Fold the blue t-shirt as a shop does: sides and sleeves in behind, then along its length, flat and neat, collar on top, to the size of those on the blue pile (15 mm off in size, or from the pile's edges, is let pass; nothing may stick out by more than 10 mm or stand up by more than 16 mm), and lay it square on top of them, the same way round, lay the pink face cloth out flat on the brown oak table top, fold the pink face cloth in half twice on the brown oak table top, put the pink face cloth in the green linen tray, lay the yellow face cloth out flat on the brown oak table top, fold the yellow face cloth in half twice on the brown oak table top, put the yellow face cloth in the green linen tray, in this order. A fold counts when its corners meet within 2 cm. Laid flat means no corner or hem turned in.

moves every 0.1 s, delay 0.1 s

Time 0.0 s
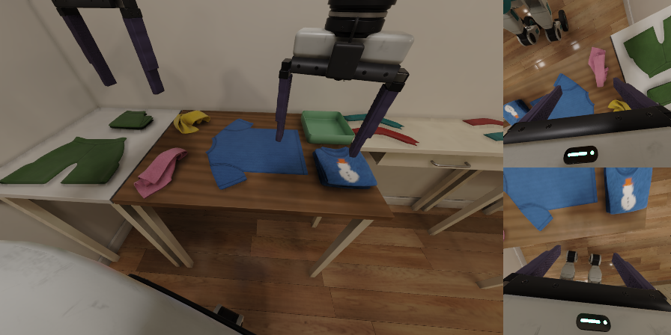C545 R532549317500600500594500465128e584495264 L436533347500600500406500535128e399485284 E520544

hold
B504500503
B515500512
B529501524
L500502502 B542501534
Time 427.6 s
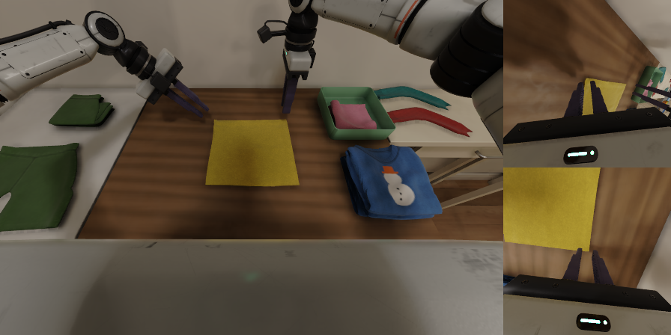C559 R529591364500600497500503600025e572522304 L463592361553584512571449549017e391533288 E500558

L502497501494486507500
L504497502494486507503
L504497502494486507500
L505496502494486507504
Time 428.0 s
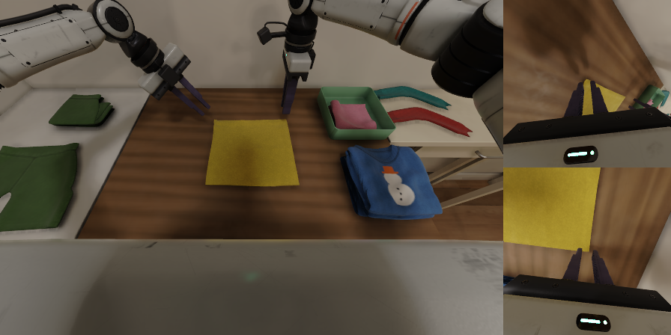C559 R529591364500600497500503600025e572522305 L464591362543589514564460565017e394530290 E500558

L505497501494486507500e516485510
L506498502494486507500
L506498502494486507500
L505498501494486507500
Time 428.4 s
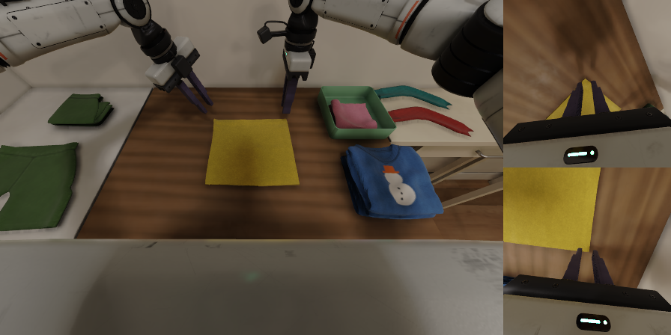C559 R529591364500600496500504600025e572522304 L466589363530595513552473581021e400523294 E500558

L505499501494486506500
L505500502494487506503
L504501501494487506500
L504501501495487506504
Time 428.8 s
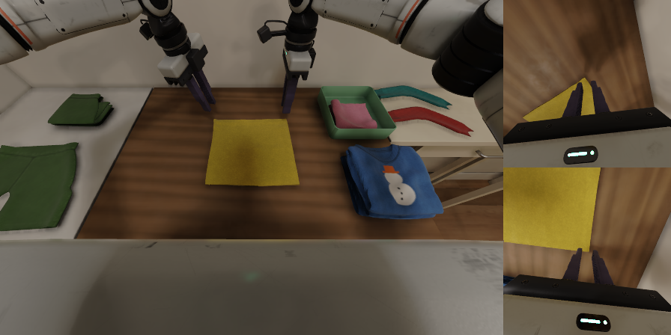C559 R529591364500600496500504600025e572522304 L468588364517598508533487593021e412520299 E500558

L503502501495488506500
L503503501495489506500
L503504501495489506500
L504503501496489505500
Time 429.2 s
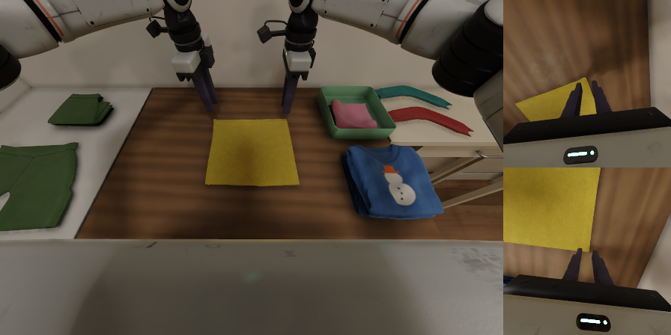C559 R529591364500600496500504600025e572522304 L470589364507600502516497599025e422520303 E500558

L504503501496490505500
L502503500496492504500
L501503500498495503500
hold
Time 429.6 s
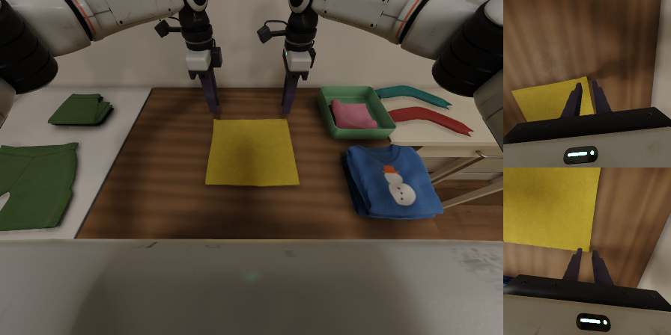C559 R529591364500600496500504600025e572522304 L471590364501600497503503600025e428520304 E500558

L500500500500500500500
hold
R500501500
R500504499 L501503498e499497500
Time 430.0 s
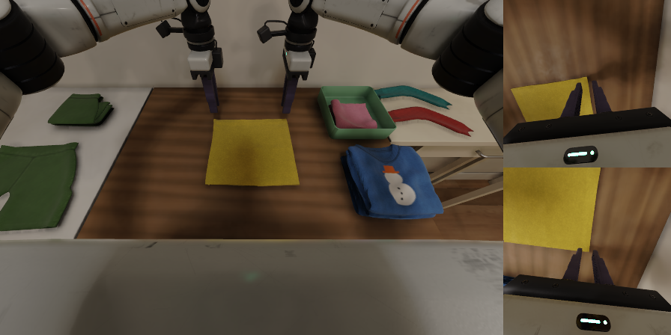C559 R529591364500600496500504600025e572522304 L471591364500600496501504600025e429521304 E500558

R499507498 L503507496
R499510498 L503509496
R499512499 L502511496
R499511499 L502511497
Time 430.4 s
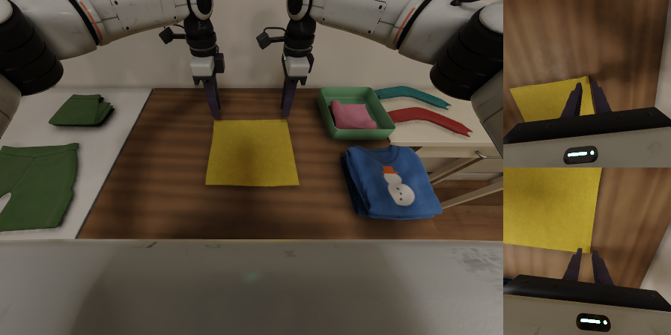C559 R529594363500600496500504600025e572523305 L472594363500600496501504600025e429521304 E500558

R500511499 L501511498
R501512500 L500512499
R500512500 L500512500
R499510500 L501511500
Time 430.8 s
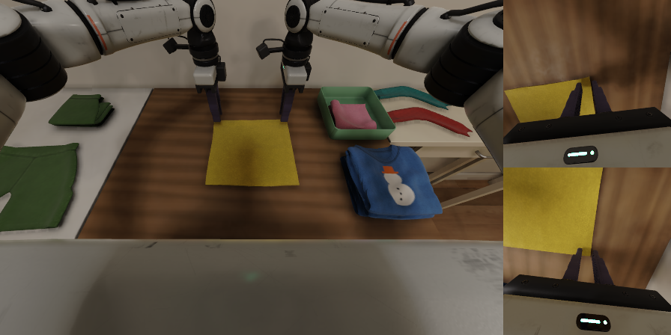C559 R529599363500600496500504600025e573526305 L473599362500600496501504600025e428524305 E500558

R500508500 L501509500
R500505500 L500505500
hold
hold
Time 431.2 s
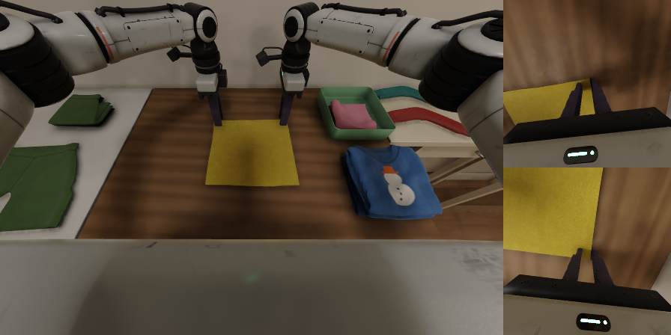C559 R528603363500600496500504600025e573528305 L473603362500600496501504600025e428526305 E500558

R500500500 L500500500
R500501500 L500501500
R500503500 L500502500
R500504500 L500502500
R500504500 L500502500
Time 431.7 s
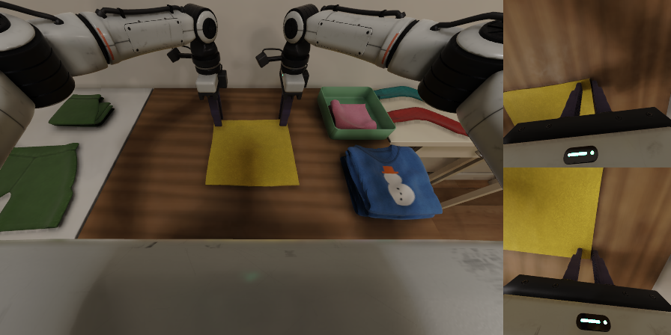C559 R528604363500600496500504600025e573528305 L473603362500600496501504600025e428526305 E500558

R500505500 L500502500
L500503500
hold
L500503500
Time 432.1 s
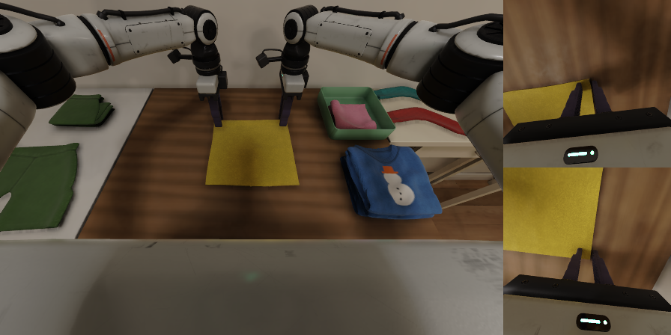C559 R528604363500600496500504600025e573528305 L473604362500600497501503600025e428526305 E500558

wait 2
R500504499500500500494 L500503500500500500496
L500503499
R500505498500500500490 L500503498500500500491
R500505497 L500503498
R501504498500500500492 L500503498500500500491
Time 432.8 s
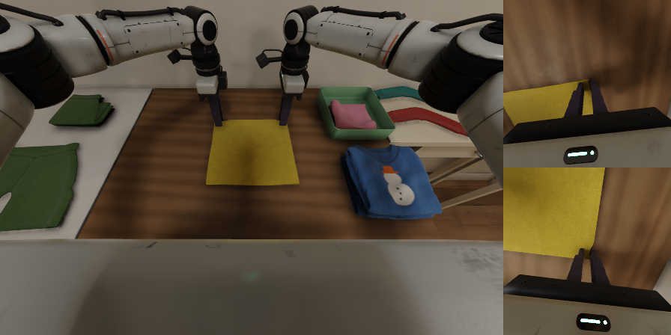C558 R528604362500600497500503600016e573528305 L473604362500600497501503600017e427526305 E500558

R501504497500500500492 L500503497499500500491
R501505498500500500497 L499504498500500500497
R501505497 L499504498
R501505497 L499504497
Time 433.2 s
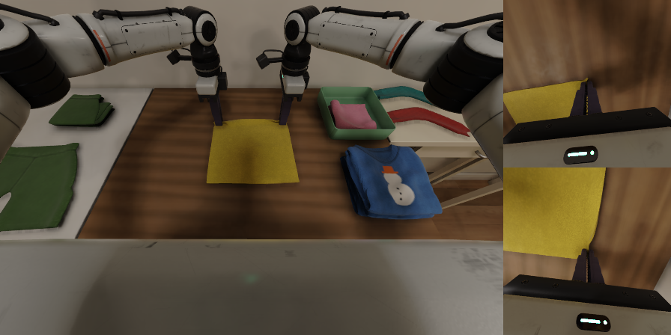C559 R528604362499600497500503600004e575528305 L473604361500600497501503600004e426526305 E500558

R501505496 L499504497499500501500
R501505496 L499504497
R501505497499501499490
hold
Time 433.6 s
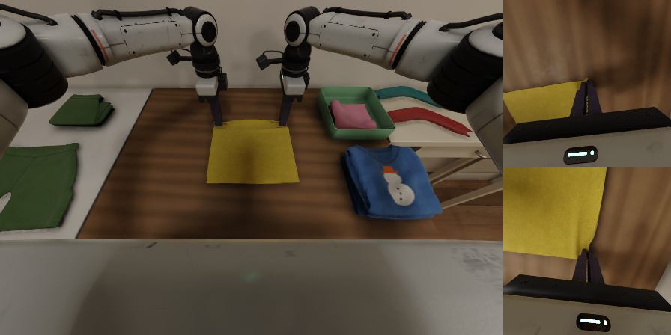C559 R528604361499600497501503600003e576528305 L473604360500600497501503600003e426526305 E500558

L499505498
hold
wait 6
R501504499 L499504499
R502500498 L499500498
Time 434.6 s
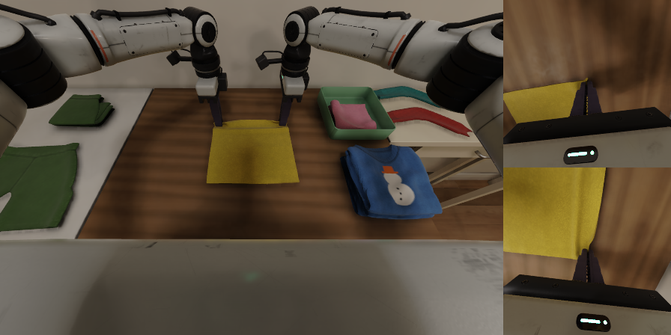C559 R528604361500600497501503600003e575528305 L473604360500600497501503600004e426526305 E500558

R502496497 L499496497
R501493498 L499493497500500500490
R500491498 L499490498
R500490498 L499490499
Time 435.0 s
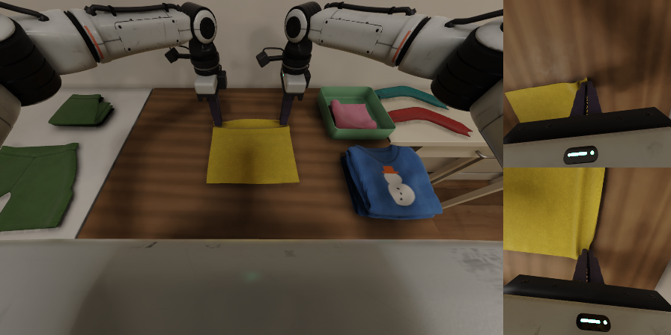C559 R528601359500600496501504600003e576527304 L473601358500600497501503600003e425525304 E500558

R501491498 L499491499
R501494499 L500494499
hold
hold
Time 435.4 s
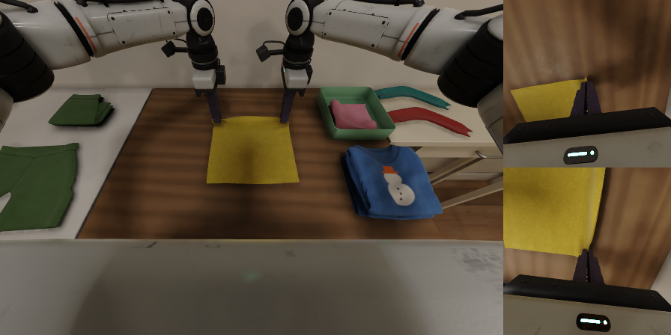C559 R528598359500600496501504600003e577525304 L473598358500600497501503600003e424523304 E500558

hold
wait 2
R501496497502500500500 L499496497501500500500
R501492493503500500500 L500491493502500500500
R502489491503500500500 L500488491503500500500
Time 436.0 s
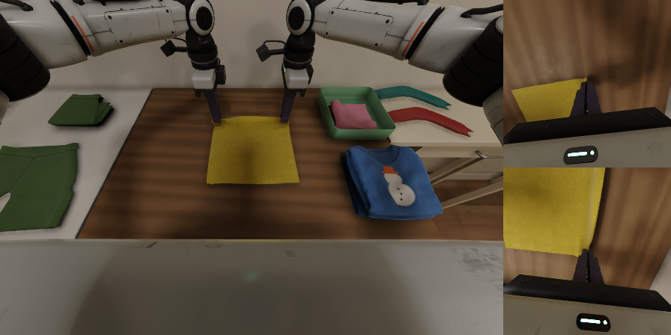C559 R528597358500600498501502600003e578525304 L473597357500600498501502600003e423522303 E500558

R502489491502500499500 L500489491503500501500
R501489490502500499500 L500489490503500501500
R501489489503500500500 L500489489503500500500
R502488488504500500500 L500488489503500500500e489488494
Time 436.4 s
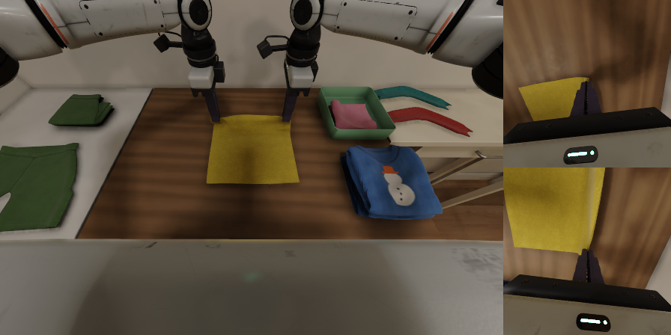C559 R529592353500600503501497600003e584521302 L473592353500600503501497600003e418519301 E500558

R502488488503500500500 L500488488503500500500
R502488488503500499500 L500488487503500500500
R501487487503500499500e510487493 L500488487503500500500
R501488485503500500500 L500488486503500500500
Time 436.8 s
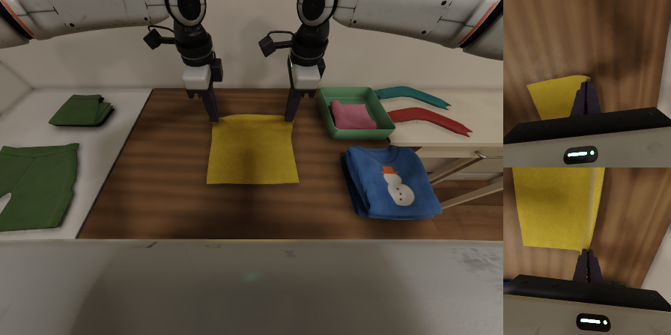C559 R529587348500600508501492600003e590518299 L474587347500600508502492600003e413514299 E500558

R502489484504500500500 L501489485503500501500
R502491484504501499500 L501491484504500501500
R502494483503501499500 L500494482504500500500
R502495482503500500500 L500495482504500500500
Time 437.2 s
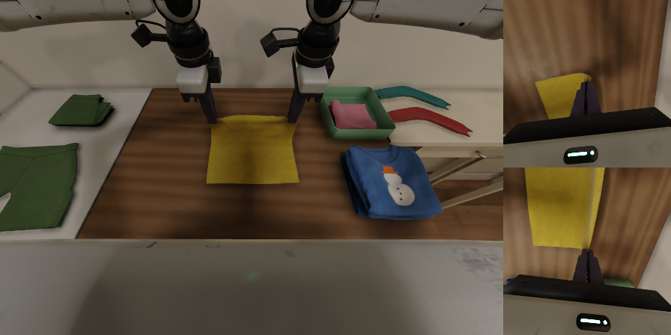C559 R530582341500599514502486599003e595513296 L474582340500599514502486599003e409511296 E500558

R503496481504500500500 L501496481503500500500e493491493
R503499480504500499500 L501498481503500500500
R502501481504500499500 L501501481504500500500
R502504482504500499500 L500505482504500501500
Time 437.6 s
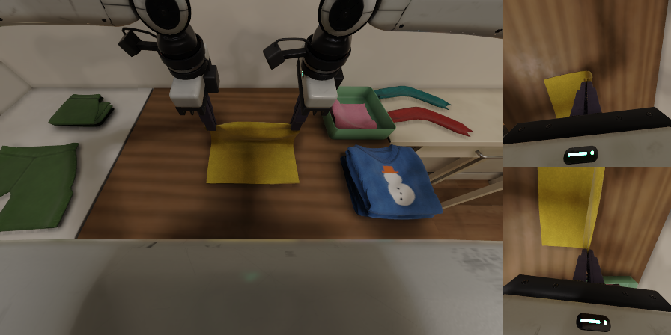C559 R530581333500598521501479598003e600512293 L475581332501598520502480598003e405507293 E500558

R502507482504500500500 L501508481503500501500
R502510482503500500500e505498496 L501510482503500500500
R502511483503501499500 L501511483504500500500
R502511484504501499500 L500511484504500500500
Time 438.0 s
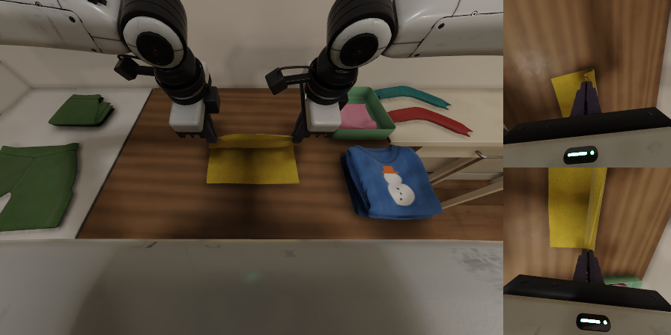C559 R531585324500596527502473596003e604511290 L476585323501596527502473596003e402508291 E500558

R502512485504500500500 L500511485504500500500
R502512486503500500500 L500512486503500500500
R502513486503500499500 L500513487503500501500
R502513487504500499500 L501513487504500501500
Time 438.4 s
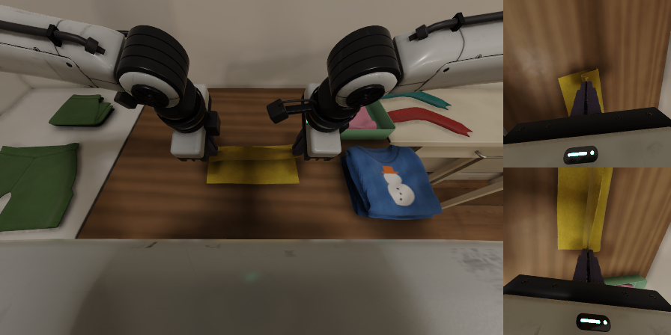C559 R531589318500595532502468595003e605513290 L476589318501595531502469595003e402509291 E500558

R502513487504500499500 L501513487504500500500
R502512488503501499500 L500512488503500500500
R502512488502501499500 L500512488502500501500
R502511488 L500511488501500501500
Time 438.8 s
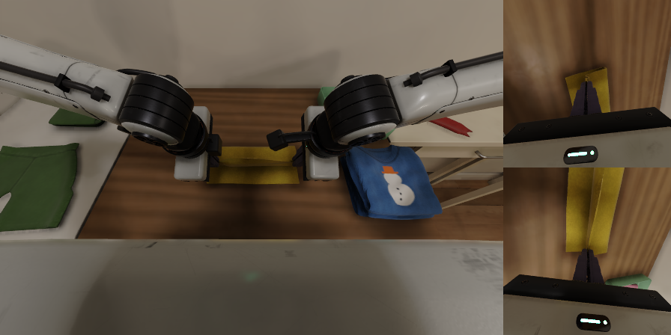C559 R532595313501593537502463593003e605515291 L476594312501593537502463593003e403510293 E500558

R502510489 L500510489e505501503
R502510489500500500500 L500510490
R502509490 L500509491
R501505494 L500506494
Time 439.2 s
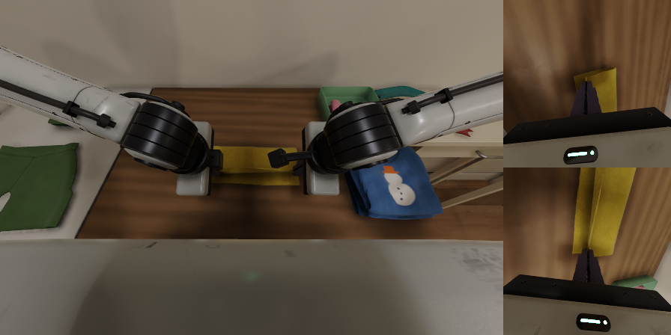C559 R532599307500593538502462593003e604518291 L477599307501593537502463593003e406512295 E500558

L499502497500500500500
R501501500
hold
hold
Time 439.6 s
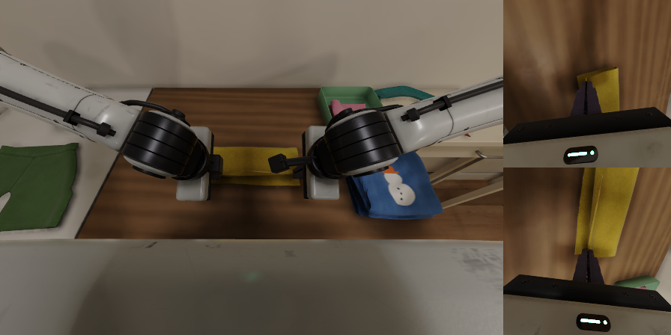C559 R532599307500593538502462593003e604518292 L477599306501593537502463593003e406512295 E500558

R501501499 L499501499
R500502497 L499502498
R500502496499500499500 L500502497499500501500
R500502496 L500502496
R500502497 L500501496
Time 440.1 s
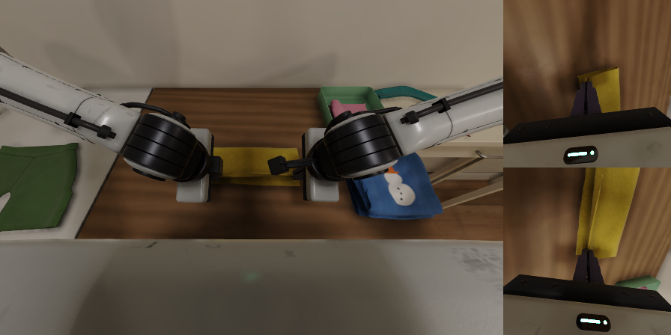C559 R532600306501593537502463593003e604518292 L477600305501593537502463593003e407512295 E500558

R500502496 L500501496499500500500
L500501498
R500500500499500500500
hold
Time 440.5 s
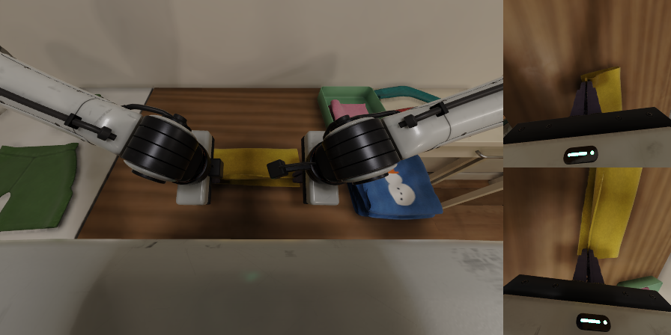C559 R532600304501593537502463593003e603519292 L477600304501593536502464593003e407513296 E500558

hold
hold
L499500502
L499500504
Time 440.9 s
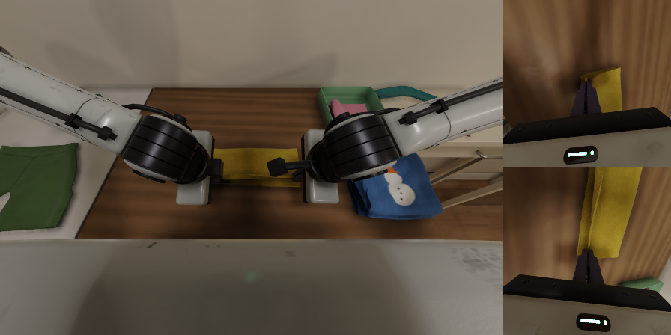C559 R532600305501593536502464593003e603519292 L477600304501593535502465593003e407513296 E500558

L500500504
R500500501 L500500504
L500500505
R500500501500500499510 L499500505500500500510
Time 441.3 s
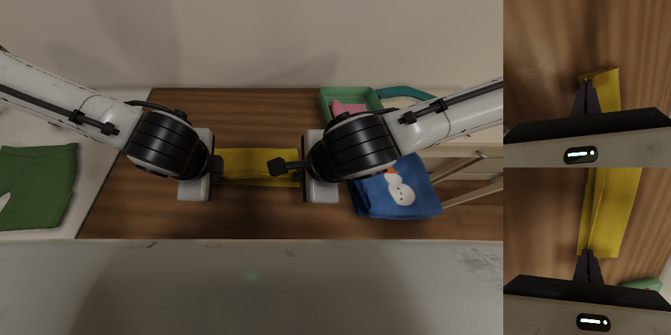C559 R532600305501593536502464593003e603519292 L477600306501594535502465593003e406513295 E500558

R501500501501500499506 L499500503500500501506
hold
R501500500500500500500
hold
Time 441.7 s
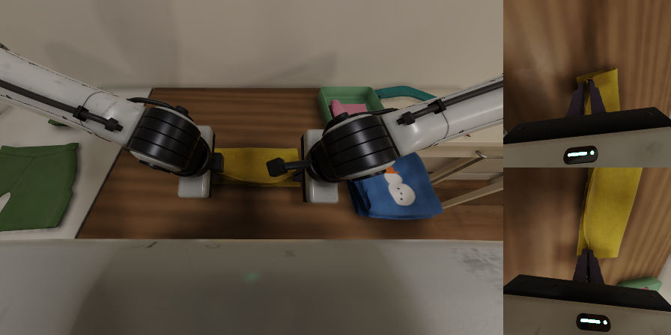C559 R532600305501593536502464593009e603518293 L476600307500594535502465594013e406513295 E500558

R499500500500500500497
L500499500500500499497
R500500500500500500505
R500500500500500500510 L500500500500500500511
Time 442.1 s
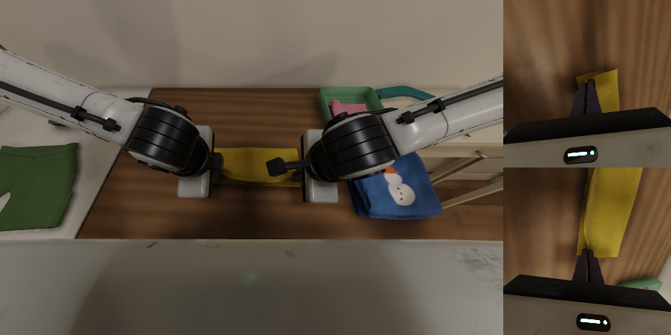C559 R532600305501593536502464593004e603518293 L476600307501594535502465594003e406513295 E500558

hold
R500499500
hold
hold
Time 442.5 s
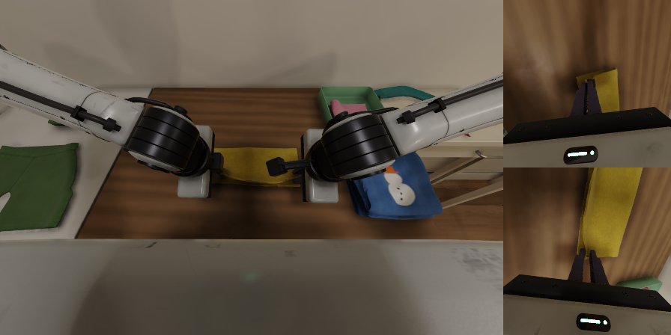C559 R532600305501593536502464593014e603518292 L476600307500594535502465594011e406513295 E500558

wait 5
R500500499 L500499499
R500499496499500500500 L500498496499500500500
R500497492497500500500e500494499 L500497493498500500500
R500496491497500500500 L500496491497500500500
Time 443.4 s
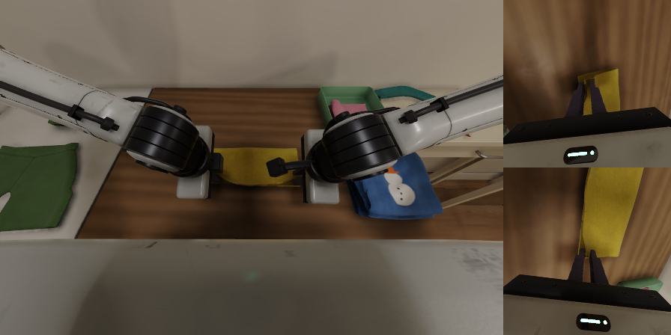C559 R532599304501594535502465594014e603518292 L477599306501594534502466594014e406512295 E500558

R500496491497500500500 L500496491497500500500
R499496491497500500500 L500496491497500500500
R500495492497500500500 L500495492497500500500
R500490494496500500500 L500490494496500500500
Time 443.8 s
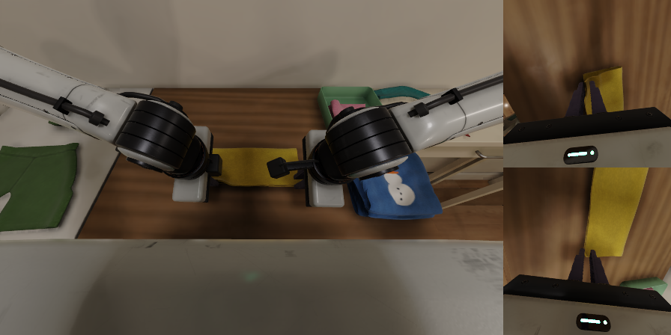C559 R532598300501595531502469595014e603516292 L477598302501595530502470595014e405511295 E500558

R500484497496500501503 L500484497495500500500
R500481499495500501500 L500481498495500500500
R500482500495501500505 L498482499496500501503
R502484503496504500500 L492485502496500501500
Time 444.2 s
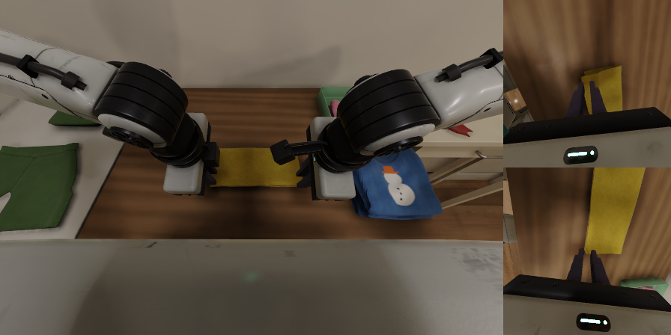C559 R532590299501597523502477597019e606512289 L476590300500597523502477597014e403508292 E500558

R504487506496506501503 L485487504496500500504
R505488508496507501500 L481488505496499500500e478496484
R505488509496508501503 L481488506496499500500
R505488509496508502500 L482488506496499500500
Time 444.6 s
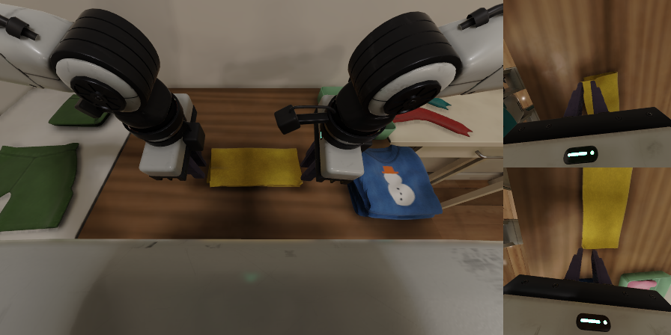C559 R534585301501598518511482598025e608511287 L470585302500598518501482598018e397507287 E500558

R505488509496508502503 L481488506496499501504
R505488509497508501500 L481487506496500501500
R505488508497507501500 L483488505496500500500
R503493505498504501500 L489493502
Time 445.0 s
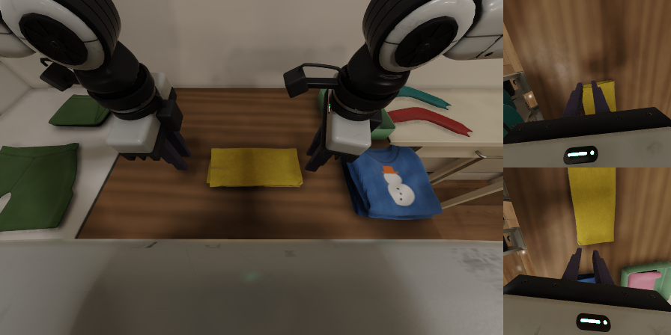C559 R536579305500599511525489596028e610510285 L461579305500599511501489599022e388508280 E500558

R501498502499502500500 L497498501
hold
hold
R490500502500505500500 L488497500500496500500
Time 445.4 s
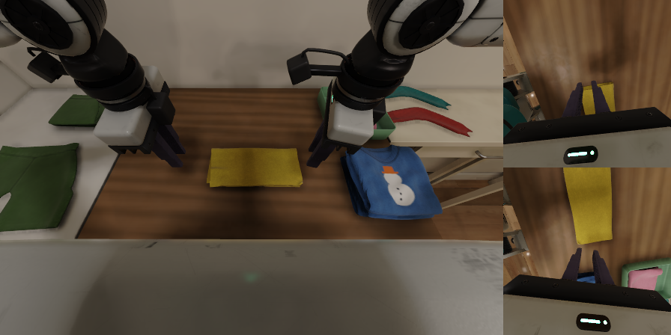C559 R536578306500599510527490596028e610510285 L460578305500599510501490599022e387508279 E500558

R481501505500510500500e479491513 L476494500499493500500
R477501506500512499500 L471493501499493500500
R477501505500512500500 L472493501499493500500
R478501505500512500500 L473492500499492499500
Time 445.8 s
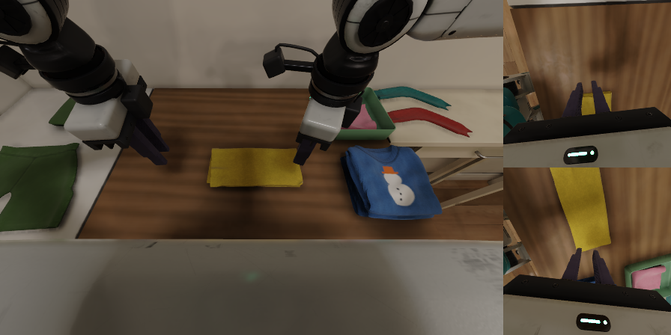C559 R529578308503599510540490591028e603507290 L450576305499600509492491599022e381510273 E500558

R478501505500512500500 L473492500499492500500
R478502504500512500500 L473493501499493500500
R479502504500512500500 L473493501500493500500
R479502505500512500500 L472493501500492500500
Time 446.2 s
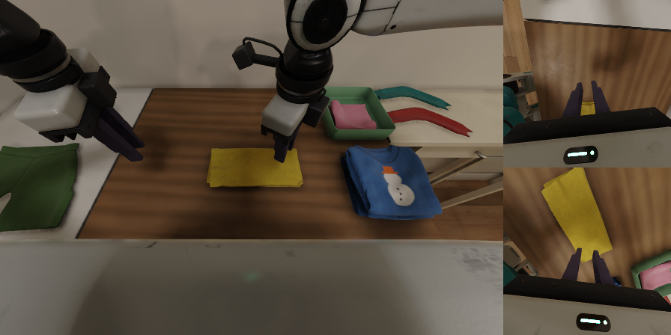C559 R519579310505599509557490582028e591506295 L438572306500600508480492598022e374513264 E500558

R478502505500512500500 L472493501499492500500e491504481
R479502504500512500500 L473493501499493500500
R480502503501512500500e479495504 L473492500499493500500
R479503503501511501500 L473492500499492500500
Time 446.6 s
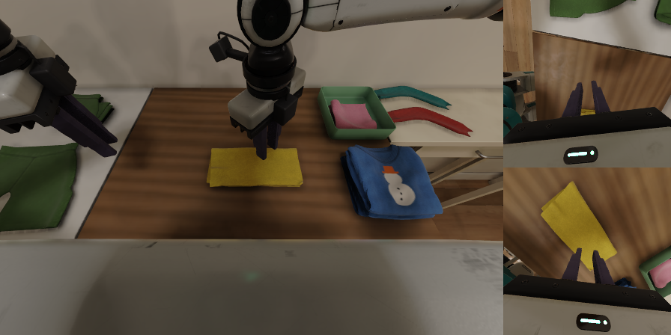C559 R509580312507599508571490570028e580505299 L426569306500600507469493595022e370516255 E500558

R479503503500511501503 L473493501499492500500
R480504502500512500500 L473493501499493500500
R480503502500512500500 L473492501499493500500
R480504502500512500500 L472492500500492500500
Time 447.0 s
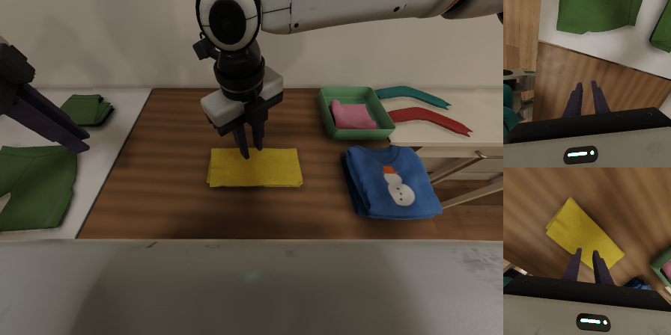C559 R500581313508599506582489556030e570505300 L413565306500600505458495591022e367519248 E500558

R480505501500512500500 L474493500500493500500
R480506501500512500500 L485496500499496500500
R481507501500512500500 L496499501
R482509501500512501500e480503500
